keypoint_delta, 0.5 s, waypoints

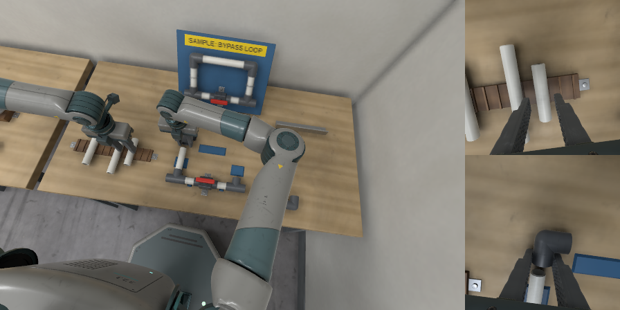R -140 800 366, 1 100 0, 99 -1 -14, 32. L -344 755 317, 0 100 0, 99 0 -12, 40. Base. Camera 819, 6 93 37, 100 -6 0

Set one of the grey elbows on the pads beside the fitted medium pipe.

R499503500511501499491501502 L500539500500499500500499500 B500500500
